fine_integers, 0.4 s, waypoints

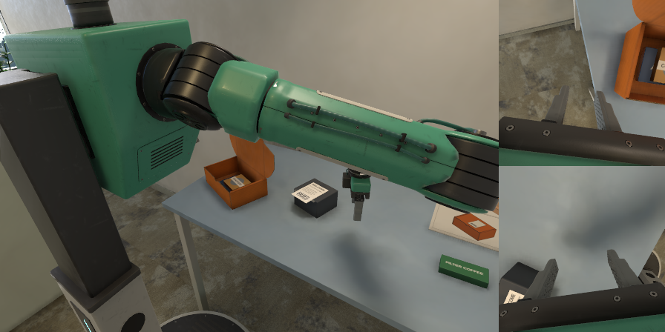R 462 -404 144, 1 0 -100, -92 -39 -1, 72. L 557 368 178, 23 -10 -97, -41 -91 -1, 37. Base. Camera -272 -607 712, 68 55 -49, 59 -80 -8
46185,-40369,14412,-26147,17369,-97,7236,55687,36834,17830,30025,-6444,3887,3697,0,0,0

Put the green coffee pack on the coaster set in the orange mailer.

49338,-55067,13660,-24341,19815,-84,7235,55692,36824,17827,30019,-6440,3885,3697,-6,-2,-2
